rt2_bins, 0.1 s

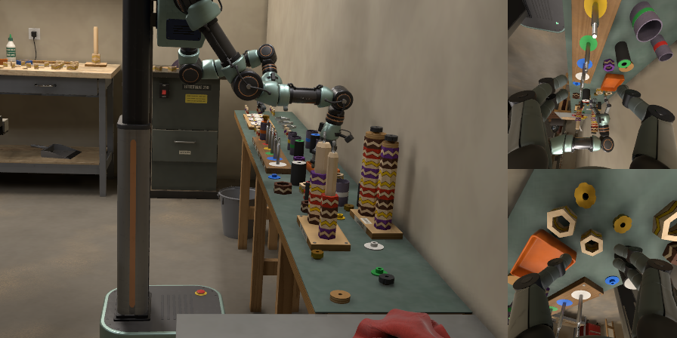R 527 -190 70, -16 13 -98, -64 -77 0, 61, tips 0 -40 145, 12 39 147, -12 39 146. L 416 203 195, 7 -57 -82, 99 12 0, 72, tips 0 45 145, 12 -44 147, -12 -44 147. Base. Camera -13 -2375 594, 13 96 -24, 99 -13 5

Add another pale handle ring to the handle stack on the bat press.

0 128 128 124 128 128 128 141 128 132 128 128 124 128 128 124 128 128 128 128 128 128 128 107 128 128 128 128 128 128 128 128 128 128 128 128
